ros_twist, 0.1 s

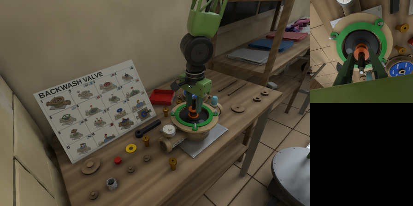R 805 48 121, 0 0 -100, 61 -79 0, 39. Base. Camera 911 567 529, 7 -82 -57, -99 -1 -11

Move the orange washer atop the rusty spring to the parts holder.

twist: {linear: {x: -0.001, y: 0.000, z: 0.131}, angular: {x: 0.00, y: 0.00, z: 0.00}}
gripper: {position: 0.033}
cmd_vel: {linear: {x: 0.000, y: 0.000}, angular: {z: 0.00}}
